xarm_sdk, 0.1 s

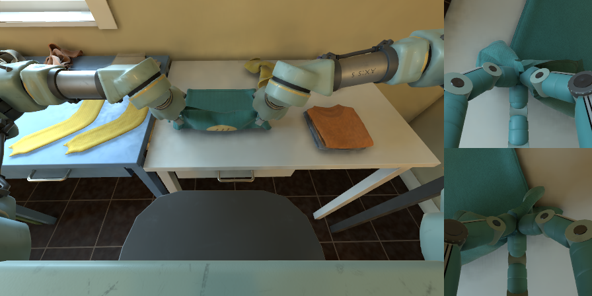R 519 -128 893, 57 0 -82, -67 -57 -47, 2, tips 0 -10 143, 8 4 142, -7 3 142. L 520 142 893, 58 0 -82, 67 -57 47, 1, tips 0 10 143, 7 -4 142, -7 -3 142. Base. Head 0 54. Camera 99 0 1285, 58 0 -82, 0 -100 0
right.set_servo_cartesian([519.4, -127.7, 892.6, -150.3, -19.2, -60.2])
right.set_gripper_position(13)
right.move_thumb(0.0, -10.1, 143.4)
right.move_index(8.0, 4.1, 141.7)
right.move_middle(-7.4, 3.2, 142.0)
left.set_servo_cartesian([519.8, 142.2, 893.5, 149.9, -19.0, 60.5])
left.set_gripper_position(7)
left.move_thumb(0.0, 10.0, 143.3)
left.move_index(7.1, -3.8, 142.0)
left.move_middle(-6.9, -3.2, 141.9)
base.move(0.0, 0.0, 0.0)
head.move(0.0, 54.3)

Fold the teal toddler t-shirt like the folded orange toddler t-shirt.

right.set_servo_cartesian([497.3, -127.6, 871.9, -150.4, -19.2, -60.1])
right.set_gripper_position(163)
right.move_thumb(0.0, 14.6, 125.8)
right.move_index(-20.2, -11.8, 116.2)
right.move_middle(22.7, -13.2, 114.0)
left.set_servo_cartesian([497.8, 141.9, 872.6, 149.9, -18.9, 60.5])
left.set_gripper_position(173)
left.move_thumb(0.0, -15.0, 125.2)
left.move_index(-22.8, 13.0, 114.1)
left.move_middle(22.9, 13.5, 114.0)
base.move(-0.2, 0.2, 0.0)
head.move(0.1, 54.3)
